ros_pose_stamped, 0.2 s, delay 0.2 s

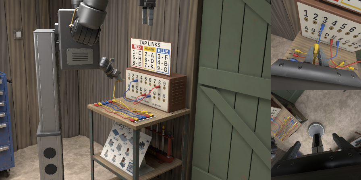R 379 -77 1444, 0 0 -100, 0 -100 0, 110. L 348 582 1006, 62 45 -64, 58 -81 0, 17. Base. Camera 1 -1576 1510, 20 94 -26, 98 -21 2
right_pose: {position: {x: 0.3786, y: -0.0775, z: 1.4439}, orientation: {x: 1.000, y: 0.000, z: 0.000, w: 0.000}}
right_gripper: {position: 0.1100}
left_pose: {position: {x: 0.3477, y: 0.5820, z: 1.0065}, orientation: {x: -0.864, y: -0.277, z: -0.401, w: 0.130}}
left_gripper: {position: 0.0173}
base: {forward: 0.0000, left: 0.0000, turn_left: 0.000}

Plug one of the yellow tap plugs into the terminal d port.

right_pose: {position: {x: 0.3787, y: -0.0776, z: 1.4439}, orientation: {x: 1.000, y: 0.000, z: 0.000, w: 0.000}}
left_pose: {position: {x: 0.4213, y: 0.5682, z: 1.0102}, orientation: {x: -0.879, y: -0.226, z: -0.406, w: 0.104}}
left_gripper: {position: 0.0000}
